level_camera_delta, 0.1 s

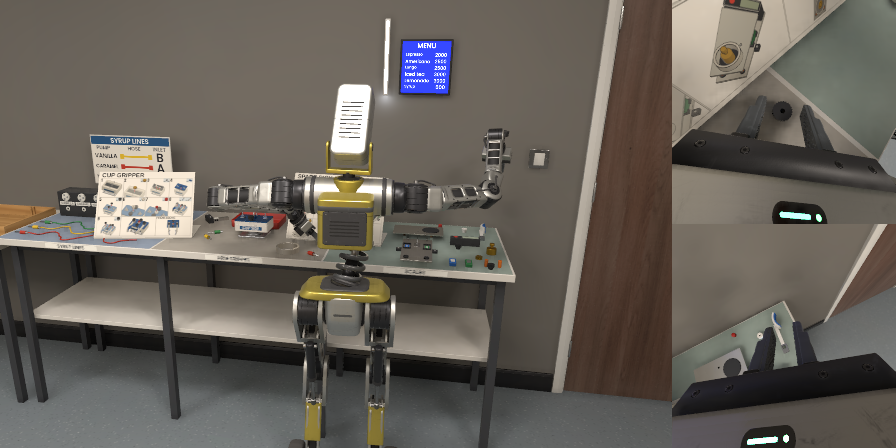R 679 407 2167, 30 72 63, 90 0 -43, 24. L -62 700 2089, 63 74 22, 34 -1 -94, 47. Base. Camera 1591, 0 29 96, 100 -1 0

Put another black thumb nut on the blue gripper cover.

R500500500 L500504500500500500500
